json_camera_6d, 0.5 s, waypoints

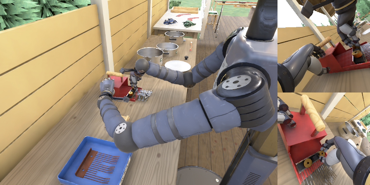R -30 -40 1079, -1 81 59, -28 -57 77, 20, tips 13 30 123, 24 63 124, 6 65 125, -10 43 56, -22 42 51. L -159 -22 1013, -5 15 99, 4 99 -15, 48, tips 15 -15 124, 21 -78 126, 4 -79 125, -13 -79 122, -28 -81 110. Base. Camera 628, 0 -82 -57
{"right": {"position": [-0.030, -0.040, 1.079], "rotation": [-0.960, 0.158, -0.233, -0.281, -0.569, 0.772], "gripper": 0.020, "thumb": [0.013, 0.030, 0.123], "index": [0.024, 0.063, 0.124], "middle": [0.006, 0.065, 0.125], "ring": [-0.010, 0.043, 0.056], "little": [-0.022, 0.042, 0.051]}, "left": {"position": [-0.159, -0.022, 1.013], "rotation": [0.998, -0.034, 0.056, 0.042, 0.987, -0.152], "gripper": 0.048, "thumb": [0.015, -0.015, 0.124], "index": [0.021, -0.078, 0.126], "middle": [0.004, -0.079, 0.125], "ring": [-0.013, -0.079, 0.122], "little": [-0.028, -0.081, 0.110]}, "base": [0.000, 0.000, 0.000]}

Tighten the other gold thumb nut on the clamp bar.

{"right": {"position": [-0.030, -0.043, 1.079], "rotation": [-0.271, 0.545, -0.793, -0.962, -0.171, 0.211], "gripper": 0.032, "thumb": [0.013, 0.024, 0.124], "index": [0.024, 0.070, 0.125], "middle": [0.006, 0.071, 0.125], "ring": [-0.010, 0.041, 0.063], "little": [-0.021, 0.040, 0.057]}, "left": {"position": [-0.159, -0.010, 1.023], "rotation": [0.998, -0.041, 0.054, 0.051, 0.980, -0.190], "gripper": 0.033, "thumb": [0.015, -0.015, 0.124], "index": [0.022, -0.077, 0.125], "middle": [0.004, -0.061, 0.121], "ring": [-0.013, -0.079, 0.122], "little": [-0.028, -0.081, 0.110]}, "base": [0.000, 0.000, 0.000]}
